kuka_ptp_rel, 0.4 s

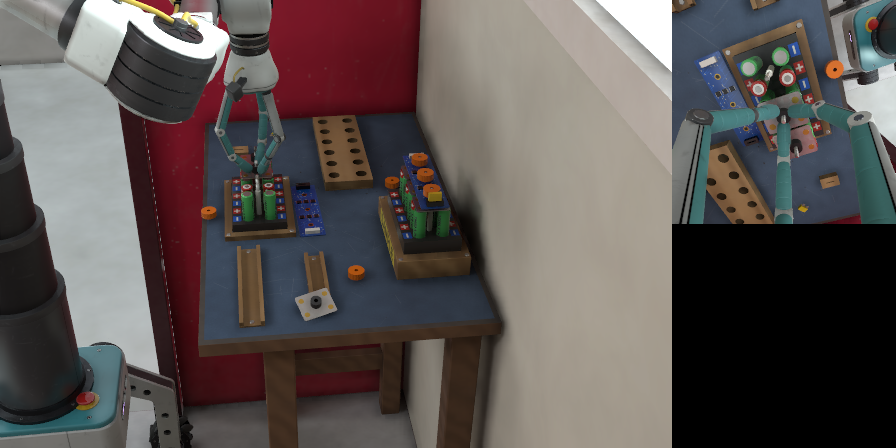R joints 65 33 -93 120 63 -86 -42, 434 -31 87, -1 2 -100, -64 76 2, 11, tips 0 -12 199, 10 6 199, -10 6 199. Torso joints 454. Camera 410 -1320 804, 10 83 -55, 99 -12 -1

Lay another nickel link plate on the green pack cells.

PTP_REL {A1 -0.22, A2 0.00, A3 -0.13, A4 -0.15, A5 -0.27, A6 0.18, A7 -0.07}
GRIP(12.4)
SET_thumb({thumb_x 0.0, thumb_y -6.1, thumb_z 1.5})
SET_index({index_x 10.8, index_y 3.8, index_z 3.2})
SET_middle({middle_x -11.5, middle_y 5.6, middle_z 3.9})
